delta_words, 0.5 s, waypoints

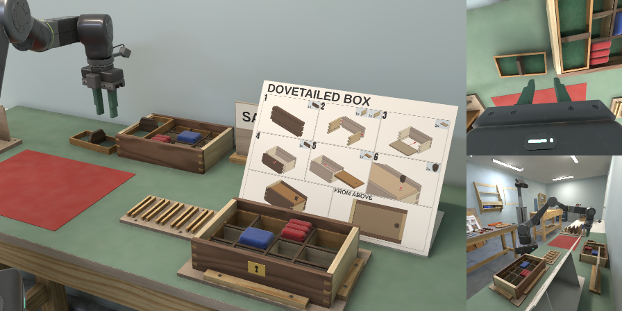R -355 542 1469, 0 100 0, 85 0 -53, 39. Base. Camera 1504, -1 42 91, 100 2 0

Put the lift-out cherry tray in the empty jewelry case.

R left 49 down 36 away 55 tipaway 0 close 3 B500501500
